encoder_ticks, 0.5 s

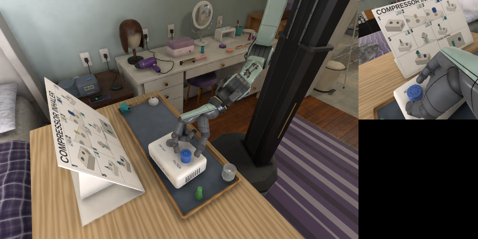R joints -48 9 91 -32 -50 99, 563 441 111, 31 67 -68, 91 -42 0, 28, tips 20 24 149, 20 89 150, 8 52 90, -13 48 79. Torso joints 778. Camera 659 808 574, -14 -74 -66, -98 19 0
1501,2145,3084,1687,1475,3173,28,20,24,149,20,89,150,8,52,90,-13,48,79,778

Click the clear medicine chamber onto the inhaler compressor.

1486,2002,3226,1755,1542,3111,33,20,19,149,20,93,150,8,53,90,-13,48,79,778
